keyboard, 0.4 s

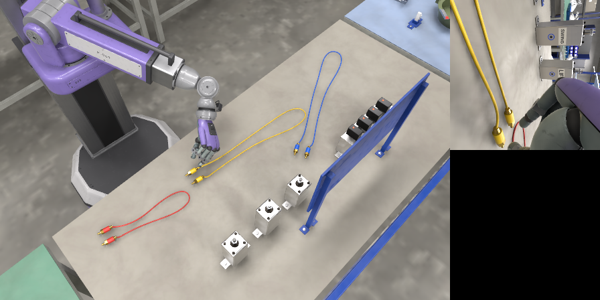R -130 1002 581, -58 70 -41, 59 2 -81, 8, tips 16 28 122, 16 66 123, 6 36 87, -9 31 78, -18 32 70. Base. Camera 1053, -4 85 52, 100 4 0

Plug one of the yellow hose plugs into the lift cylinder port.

> a16 f37 s15 e1
